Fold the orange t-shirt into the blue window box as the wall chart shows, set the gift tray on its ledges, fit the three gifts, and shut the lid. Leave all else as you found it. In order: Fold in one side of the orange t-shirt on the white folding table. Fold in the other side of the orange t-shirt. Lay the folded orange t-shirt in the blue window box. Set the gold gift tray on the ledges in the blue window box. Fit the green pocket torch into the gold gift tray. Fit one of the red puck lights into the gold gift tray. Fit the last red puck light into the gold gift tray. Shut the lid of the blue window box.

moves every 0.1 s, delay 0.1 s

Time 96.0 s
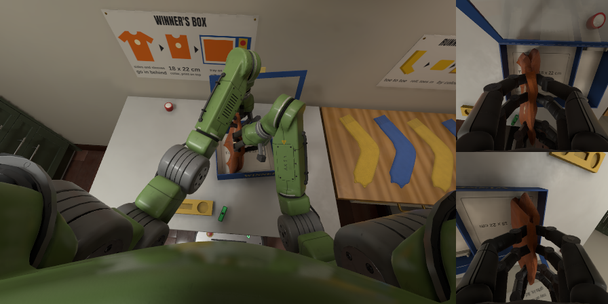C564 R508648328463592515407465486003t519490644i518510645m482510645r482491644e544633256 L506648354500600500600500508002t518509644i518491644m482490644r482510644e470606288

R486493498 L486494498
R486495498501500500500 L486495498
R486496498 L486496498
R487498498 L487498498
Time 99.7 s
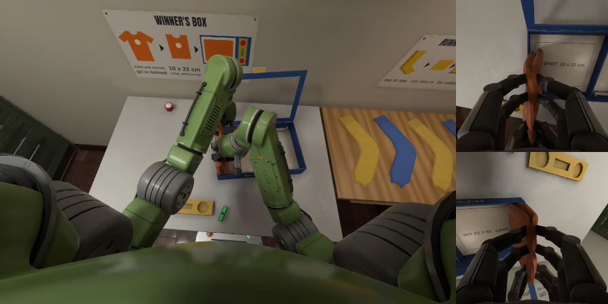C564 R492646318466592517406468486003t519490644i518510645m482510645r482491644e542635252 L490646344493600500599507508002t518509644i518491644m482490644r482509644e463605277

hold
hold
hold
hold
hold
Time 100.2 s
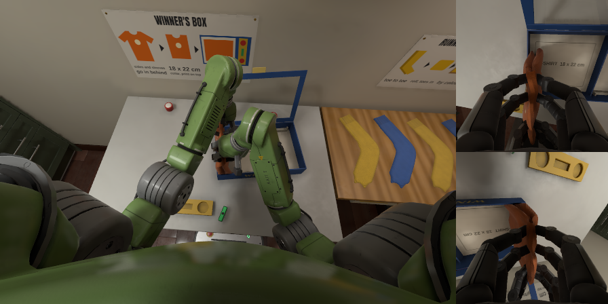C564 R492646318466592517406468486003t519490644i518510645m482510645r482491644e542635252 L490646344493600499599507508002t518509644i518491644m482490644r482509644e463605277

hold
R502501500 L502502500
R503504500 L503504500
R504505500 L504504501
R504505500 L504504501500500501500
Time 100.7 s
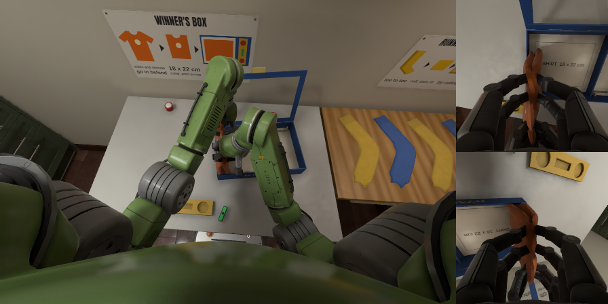C564 R493647318466592517406468486003t519490644i518510645m482510645r482491644e543635252 L491648344493600499599507508002t518509644i518491644m482490644r482509644e463606278

R504505501 L505505500
R505505501 L505506500
R505505500 L505505501
R505505500 L505505500
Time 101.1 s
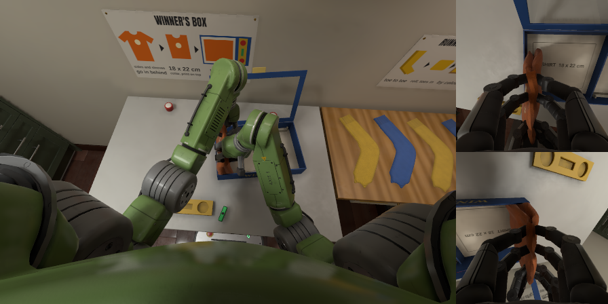C564 R495650319466592517406468486003t519490644i518510645m482510645r482491644e543636251 L493650345492600499599508508002t518509644i518491644m482490644r482509644e464607279

R506506501 L506505500500500501500
R506506501 L506505501
R506505501 L506506501
R506506500 L507506500
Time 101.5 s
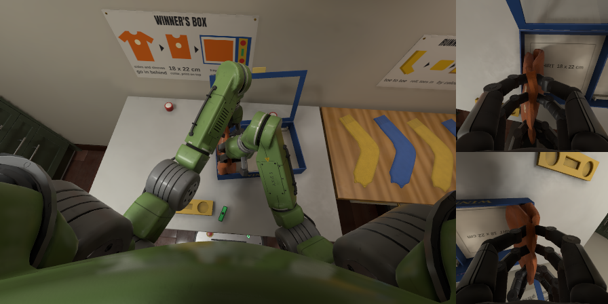C564 R498653320466592517406468486003t519490644i518510645m482510645r482491644e544637250 L496653345491600499599509508002t518509644i518491644m482490644r482509644e466608280

R507506500 L507506500501500501500
R508506500 L507505501
R508507500 L508506501
R508507501500500501500 L508507500500499501500
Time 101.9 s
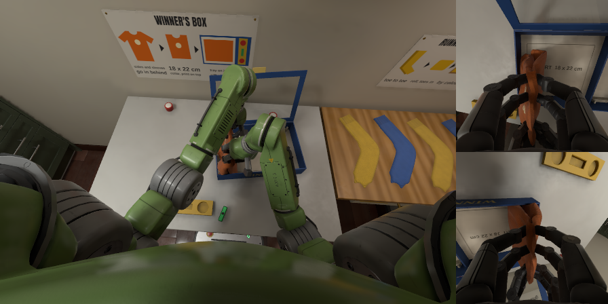C564 R501656320466592517406468486003t519490644i518510645m482510645r482491644e545638248 L499655346490600500599510508002t518509644i518491644m482490644r482509644e468610281

R509506501 L509506500
R509506500 L509506501500500501500
R509507501 L509506501
R508507501500499501500 L508507500500500501500
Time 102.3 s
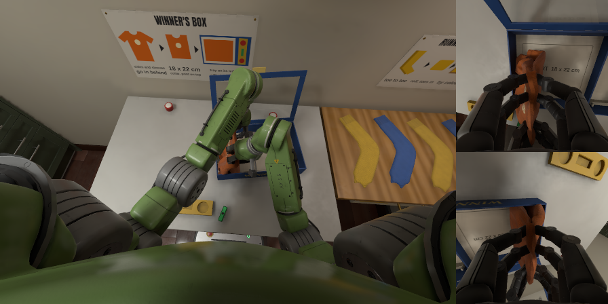C564 R506659321465592517407467486003t519490644i518510645m482510645r482491644e546639246 L504659347488599499599512508002t518509644i518491644m482490644r482509644e470611283

R508507501 L508507501
R508507500 L508506501500500501500
R505504500 L505503500
hold
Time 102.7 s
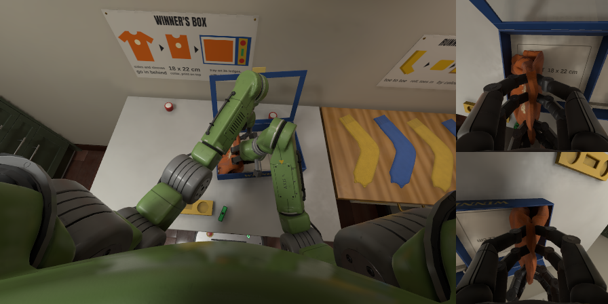C564 R509662321464592516407466485003t519490644i518510645m482510645r482491644e547640244 L507662347487599499599513508002t518509644i518491644m482490644r482509644e473611285

hold
hold
hold
hold
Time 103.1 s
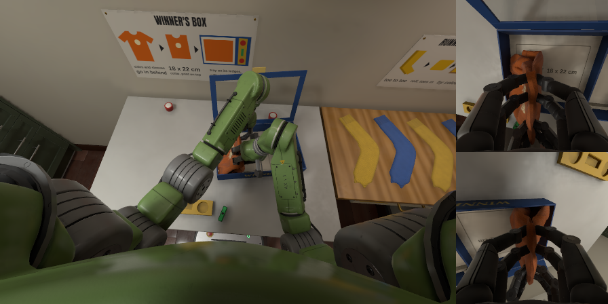C564 R509662322464592516407466485003t519490644i518510645m482510645r482491644e547640244 L507662347487599499599513508002t518509644i518491644m482490644r482509644e473611285

L499500499
hold
hold
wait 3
R505503500501500500500 L505502500500500501500
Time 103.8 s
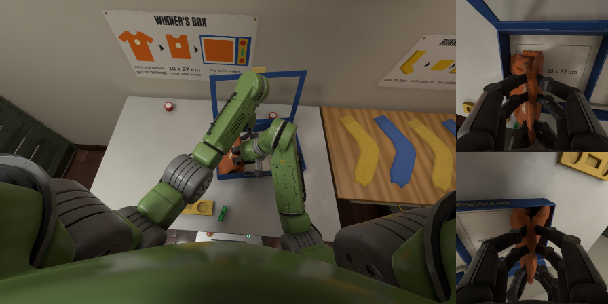C564 R509662322464592517407466485003t519490644i518510645m482510645r482491644e547640244 L507662348487599499599513508002t518509644i518491644m482490644r482509644e473611285

R510506501 L510506501500500502500
R512508501501500501500 L512507501
R512508501 L512507501500500501500
R512508501 L512507501500500502500
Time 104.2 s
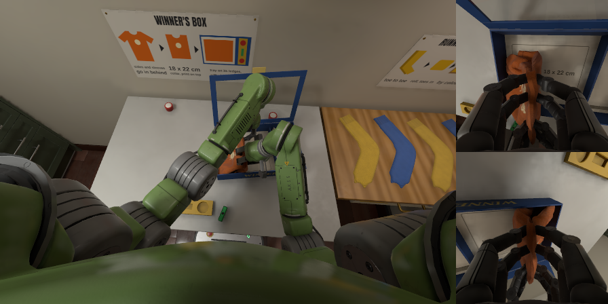C564 R514665322463591518407465485003t519490644i518510645m482510645r482491644e547640242 L511665348485599498598516508002t518509644i518491644m482490644r482509644e476611287

R511508501 L512508501
R511508501501500500500 L511508501
R511508501 L511508501501499501500
R511508502 L511508501
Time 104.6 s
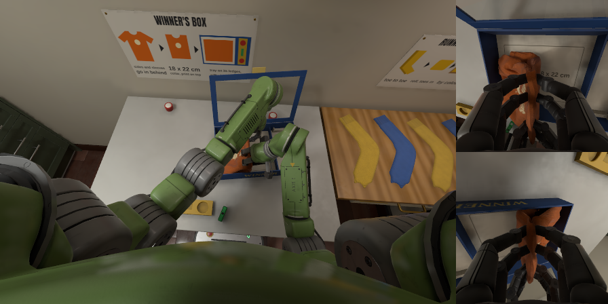C564 R519669323463591518407465485003t519490644i518510645m482510645r482491644e547641240 L517669349482598498598518508002t518509644i518491644m482490644r482509644e480611289

R511509502500499501500 L511508501500500500500
R512509502 L511509502500500500500
R512509501 L511509502
R511510501500500501500 L511509502500500501500
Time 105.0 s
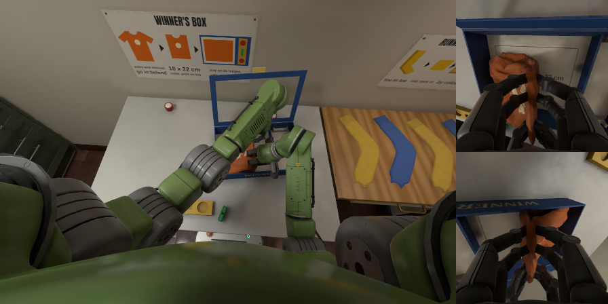C564 R524673324462591518408464484003t519490644i518510645m482510645r482491644e547641240 L522673350481598498598519508002t518509644i518491644m482490644r482509644e484611292

R510510501 L511509501
R510509501 L510508501
R510508501 L509508501
R509507501 L509508501
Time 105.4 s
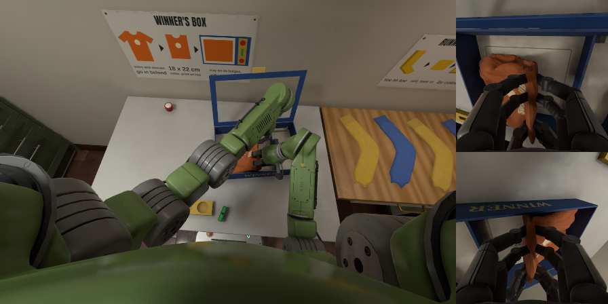C564 R530678325461590518408463484003t519490644i518510645m482510645r482491644e547642240 L527678351480598498598520508002t518509644i518491644m482490644r482509644e488610294

R509507501 L509507501
R509507501 L509506501
R509507501 L508506500
R508506501 L508506501
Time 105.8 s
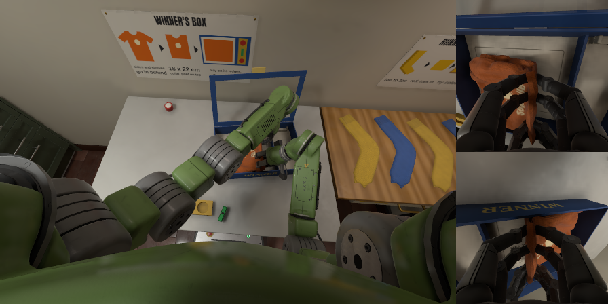C564 R533681326461590518408463484003t519490644i518510645m482510645r482491644e547642241 L531681352480598498598520508002t518509644i518491644m482490644r482509644e492608296

R507506501 L508506501
R506506501 L507505500
R506505500 L506504500
R506503500 L505503500
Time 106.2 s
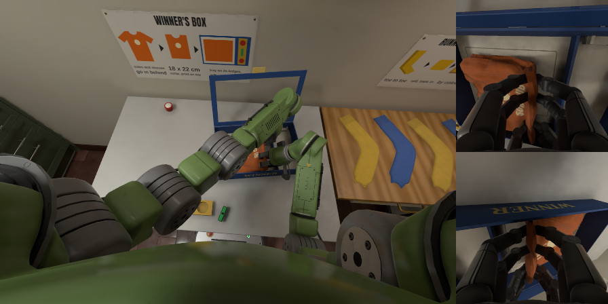C564 R537684327461590518408463484003t519490644i518510645m482510645r482491644e547642241 L535684353480598498598520508002t518509644i518491644m482490644r482509644e495606298

R505503500 L504503500
R504503500 L504503500
R504503500 L504502500
R504502500 L504501500
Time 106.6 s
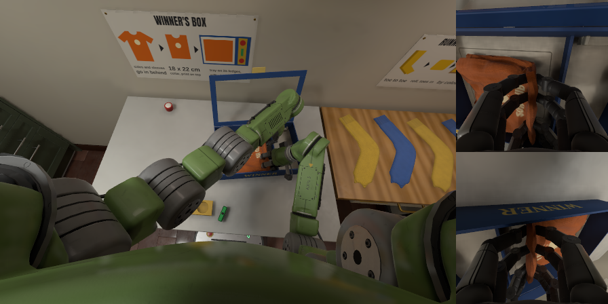C564 R539685327461590518408463484003t519490644i518510645m482510645r482491644e547642242 L537685353481598498598520508002t518509644i518491644m482490644r482509644e498604300

R504502500 L503501499
R503501500 L502501499
R502501499 L502501499
hold
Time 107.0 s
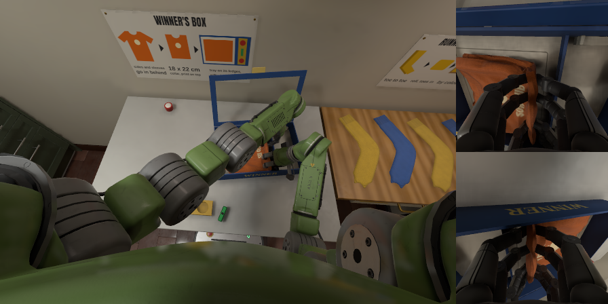C564 R541686327461590518408463484003t519490644i518510645m482510645r482491644e547642242 L539686353481598498598520508002t518509644i518491644m482490644r482509644e499601301

L499499499
hold
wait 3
R498499499
hold
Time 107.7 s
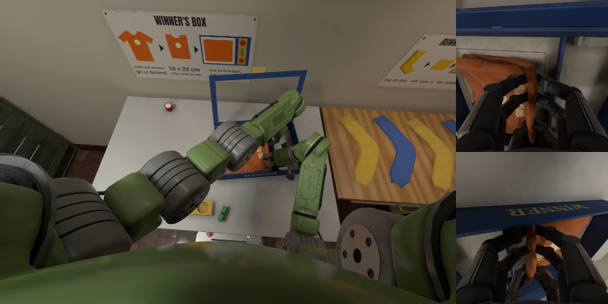C564 R541686327461590518408463484003t519490644i518510645m482510645r482491644e547642242 L539686353481598498598519508002t518509644i518491644m482490644r482509644e500601301

hold
hold
R499498499t499525485i500463474m500463474r500536475 L498497498t500474484i500538474m500538474r500462474
R499497500t499522488i500467478m500466478r500533479 L498496498t500484492i500525486m500525486r500475486
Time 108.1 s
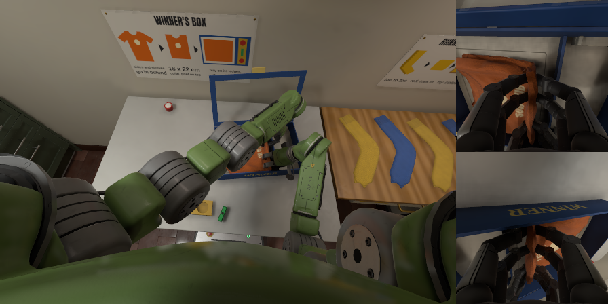C564 R541686327461590518408463484003t519490644i518510645m482510645r482491644e547642242 L539686353481598498598519508002t518509644i518491644m482490644r482509644e499601301

R500496500t499516493i500475486m500474486r500524487 L499496499t500499499i500504498m500505498r500496498
R500496499t500503499i500492497m500492497r500507497 L500495499t500507502i500493502m500493502r500507502
R500496499t500491502i500508501m500508501r500491502 L500495499t500511502i500488502m500489502r500512502
R500496499t500493502i500508502m500508502r500491502 L500496499t501508502i500490502m500491502r500509502
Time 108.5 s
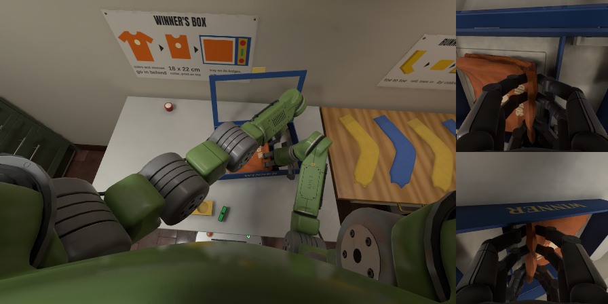C564 R541685327461590518408463484007t519488645i518511645m482511645r482489645e547642242 L539685353481598498598519508014t518516646i518485646m482485646r482515646e499601301

R501496499t500487502i500514502m500514502r500485502 L500496499t500509501i500490501m500490501r500510501
R501495499t500496501i500507501m500506501r500493501 L500495499t500503500i500497500m500497500r500503500
R502492500t500494500i500507500m500507500r500493500 L502491499t500504500i500496500m500496500r500504500
R504488500t500499500i500502500m500502500r500498500 L504487499
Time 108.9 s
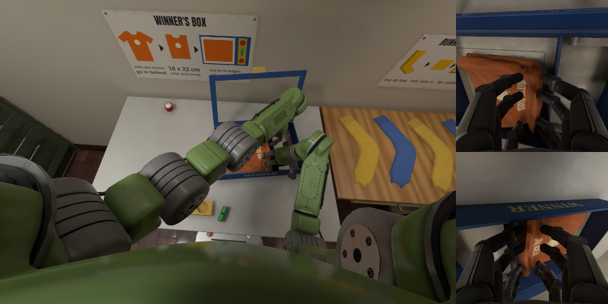C564 R542682328461590518408463484029t519477647i518523647m482522647r482477646e547642243 L540682353481598498598519508031t518524647i518477647m482477647r482523647e500600301

R505483500t500496500i500504500m500504500r500496500 L504483499t500503500i500496500m500496500r500504500
R504482499r500498500 L503481498m500498500r500502500
R502485499499500499500t500497500i500503500m500504500r500497500 L500484498501500500500t500502500m500498500r500502500
R500489499499500498500i500502500 L497487498t500502500i500498500m500498500r500502500
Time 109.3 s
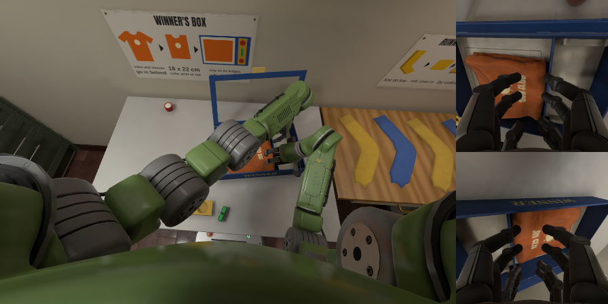C564 R544676327461591517408464484035t519474647i518526647m482525647r482475647e548641245 L542676353481598499598519508036t518526647i518474647m482474647r482526647e500599300

R498489500499500498500t500498500i500503500m500503500r500497500 L494488498501500499500
R498489500499500498500t500498500 L492487498502500499500i500498500m500498500r500502500
R498489500499500497500t500498500i500502500m500502500r500498500 L490487497502500500500t500501500
R498488499499501497500t500498500i500502500m500502500r500498500 L489486497502500500500t500501500
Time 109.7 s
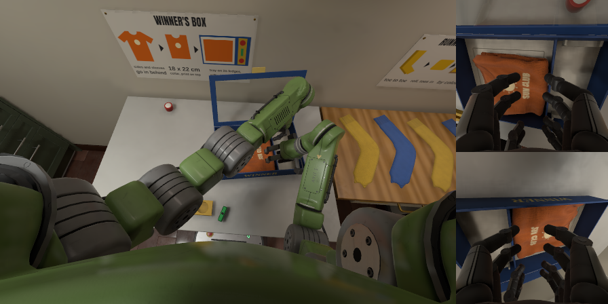C564 R544671328465592516407467485040t519472647i518528647m482528647r482472647e548640247 L539670353482598501598518509039t518528647i518472647m482472647r482528647e496602297

R498488498498501497500t500498500i500502500r500498500 L486486497502500499500i500499500r500501500
R497488498498500497500t500498500i500502500m500502500r500498500 L483486497t500501500i500499500m500499500r500501500
R496489499498500496500i500502500r500498500 L480486498502500500500r500501500
R496489499498500496500t500498500i500502500m500502500r500498500 L478486498502500500500t500502500i500499500m500498500r500502500
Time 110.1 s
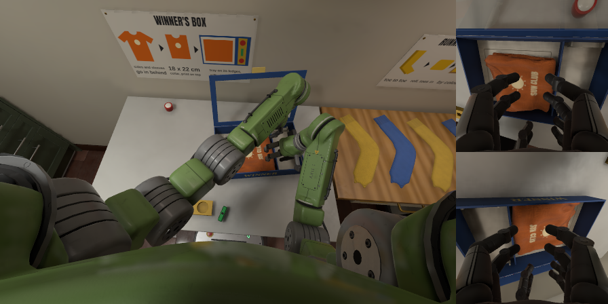C564 R543666327470594514405471487045t519469647i518530647m482530647r482470647e548638249 L532664353483598505598516509041t518529647i518471647m482472647r482529647e490605293

R494489499498500497500i500502500m500502500r500498500 L475487497502500499500t500501500i500499500
R494489498499500496500t500498500i500502500m500502500r500498500 L472487498502499499500t500501500i500498500
R493490498499501496500t500498500i500502500m500502500r500498500 L469488498502499500500t500501500
R493491498498501496500t500498500i500502500m500502500r500498500 L467488498503500500500i500498500m500498500r500501500
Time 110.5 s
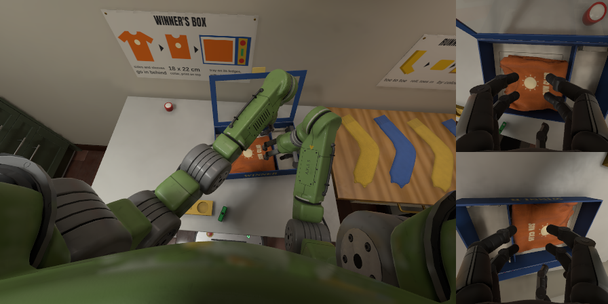C564 R541662327475596512404476488049t519467647i518532647m482532647r482468647e548635250 L521659352485599508598514510044t518530647i518470647m482470647r482530647e481608288

R493493498498500496500t500498500i500502500m500502500r500498500 L464489498503500500500t500501500
R492493498498500496500t500498500i500502500m500503500r500498500 L462490499502500500500t500501500r500502500
R491493498498500496500i500502500r500498500 L460491500502500499500t500501500i500499500
R491495498498500496500t500498500i500502500r500497500 L459492501503500499500t500502500i500499500m500499500r500502500
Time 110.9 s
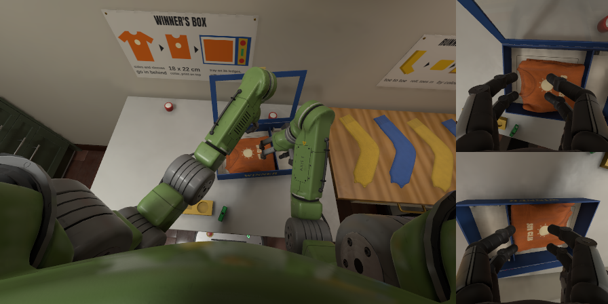C564 R538659327481598509402482489053t519465647i518534647m482535647r482466647e547632252 L505654352487598512599512511047t518531647i518469647m482469647r482531647e471610282

R491496498498501496500i500502500m500502500 L458494501503499500500
R490496498498501496500t500498500i500503500m500502500r500497500 L456495502502499500500i500498500m500498500
R490497499498500496500t500498500m500502500 L456496503502500500500t500501500r500501500
R491497499498500496500t500498500i500503500m500502500r500498500 L456497503503500500500t500501500i500498500r500501500
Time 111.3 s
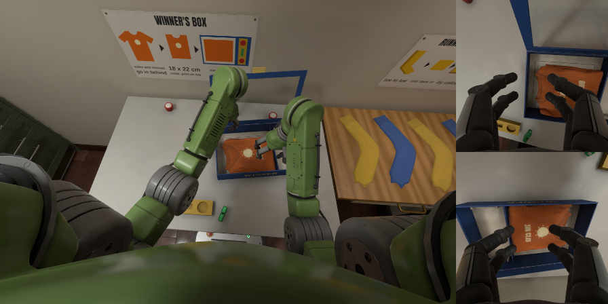C564 R535658326487599506401488490057t519463647i518537647m482537647r482463647e547629253 L486652354488598516599510512050t518533647i518467647m482467647r482533647e462612276

R491498499499500496500t500498500m500502500 L457498504503500500500
R490499499499501497500t500498500i500502500m500503500r500498500 L457499506503500499500t500502500m500498500r500502500
R491499499498501497500t500498500r500498500 L458501507503500499500t500501500i500499500
R491500499498500497500t500498500i500502500m500503500r500497500 L459502507503499500500t500502500i500498500r500502500
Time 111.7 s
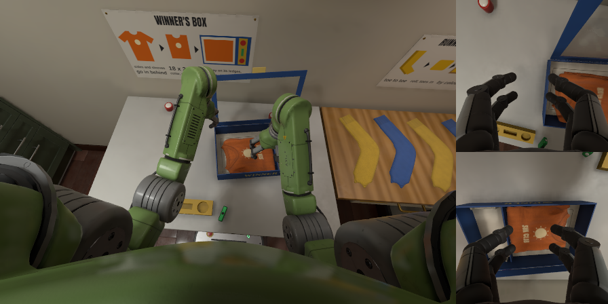C564 R531657326493600503401493491062t519461647i518539647m482539647r482461646e546626254 L467652357490597521599508512052t518534647i518466647m482466647r482534647e455615273

R492500500499500497500r500498500 L461503508503499500500t500501500
R492500500499500497500t500498500i500503500m500502500r500498500 L463503510503500500500t500501500m500499500
R492500500499500497500i500502500 L465503511503500499500t500501500r500501500
R493500500499500498500t500497500i500503500m500502500r500498500 L467505511503500499500i500499500m500498500r500502500
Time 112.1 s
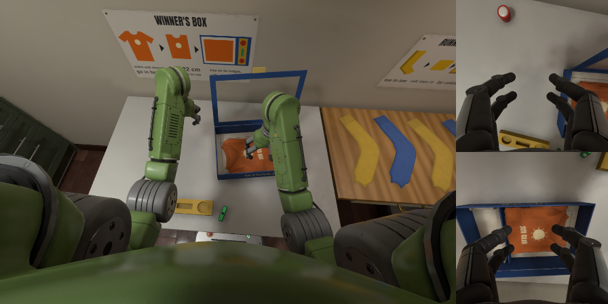C564 R528658326498600501400498491066t519459647i518541647m482541647r482459646e544624256 L451653361491597525599506513055t518535647i518465647m482465647r482535647e451617273

R494500500499501498500i500502500r500498500 L470506512503500500500t500501500
R496501499 L473506512503499500500t500502500i500498500
R498501499500500499500 L475506513503499500500
L478507513503500499500i500498500m500498500r500501500
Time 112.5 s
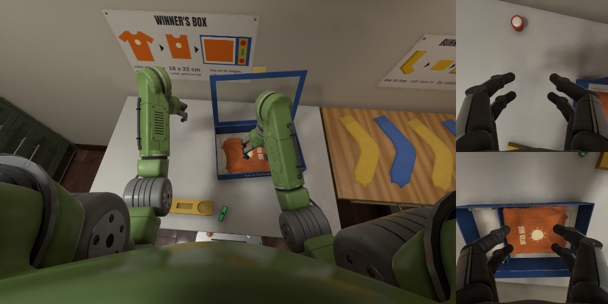C564 R526658326500600500400500492070t519457647i518543647m482542647r482458646e544624257 L438656367492596528599504513058t518537647i518463647m482464647r482536647e448618275

R500499499 L482507514503500499500
L484507514503500500500t500501500r500502500
L487507514503500500500i500499500
L489507514503500499500t500502500i500498500m500499500r500502500
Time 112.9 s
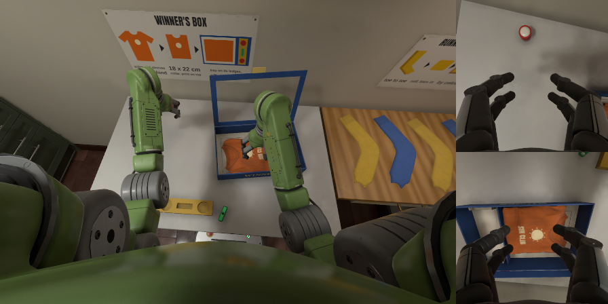C564 R526658326500600500400500492070t519457647i518543647m482542647r482457646e544624257 L431660374493595532599503513059t518538647i518462646m482462647r482538647e445619280

L492507514503500499500
L494506513503500500500m500498500r500502500
L496506512503500500500t500501500i500499500
L497506512t500501500i500499500m500498500
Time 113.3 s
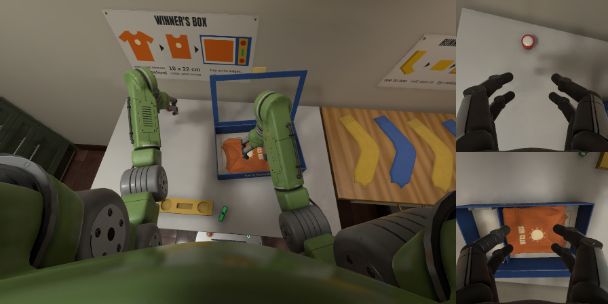C564 R526658326500600500400500492070t519457647i518543647m482542647r482457646e544624257 L428663380494593535599501513062t518539647i518461646m482461647r482539647e443620283

L499505511502500499500t500501500
L500505509i500499500
L501502505
hold
